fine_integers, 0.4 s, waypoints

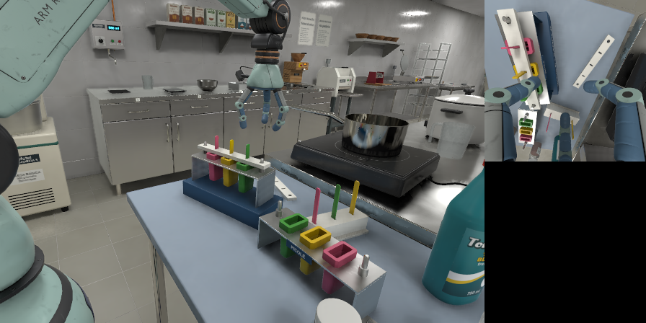R 540 -117 215, -1 0 -100, 75 -66 -1, 74, tips 0 -51 147, 35 20 142, -38 22 145. Base. Camera -105 -438 380, 80 47 -36, 52 -85 4
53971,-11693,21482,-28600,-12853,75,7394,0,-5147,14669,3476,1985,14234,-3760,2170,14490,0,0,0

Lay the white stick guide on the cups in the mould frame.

61712,-13295,13502,-28643,-12909,-28,5499,0,-3531,13777,3093,1743,13792,-3099,1742,13781,25,4,1
